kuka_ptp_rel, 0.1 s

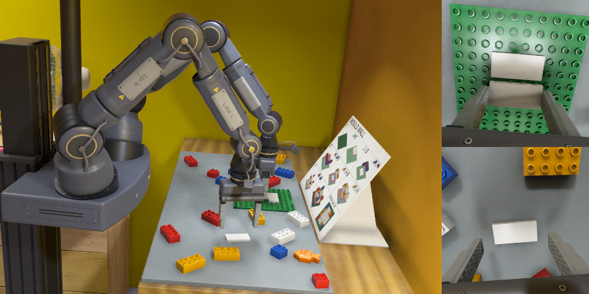R joints -26 51 -20 102 -9 33 95, 461 -109 60, 0 0 -100, -96 -27 0, 79. L joints -16 55 -19 89 -7 39 14, 526 162 45, 0 0 -100, 7 -100 0, 63. Torso joints 548. Base. Camera 475 -1299 666, -6 95 -32, 99 9 7

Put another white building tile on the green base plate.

L: PTP_REL {A1 0.09, A2 0.29, A3 -0.02, A4 -0.18, A5 0.11, A6 -0.09, A7 0.15}
L: GRIP(50.0)
